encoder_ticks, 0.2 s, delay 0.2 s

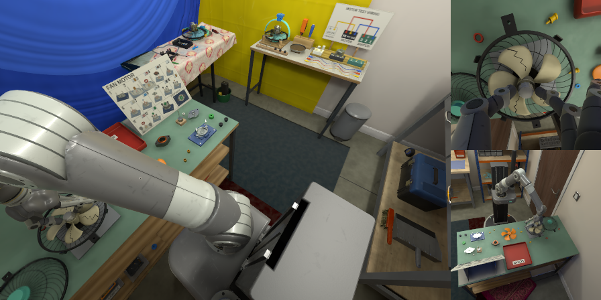R joints -36 34 -4 92 -14 64 114, 551 324 128, 0 0 -100, -17 -98 0, 37, tips 0 -31 176, 30 122 159, 0 29 178, -30 124 158. Torso joints 718. Base. Camera -14 100 777, 37 -46 -81, -78 -63 0
1636,2431,2004,3098,1886,2772,3345,37,0,-31,176,30,122,159,0,29,178,-30,124,158,718,0,0,2048

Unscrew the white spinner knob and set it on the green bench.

1537,2441,1869,3097,1974,2779,3826,35,0,-29,176,30,125,157,0,27,178,-30,124,158,718,0,0,2048
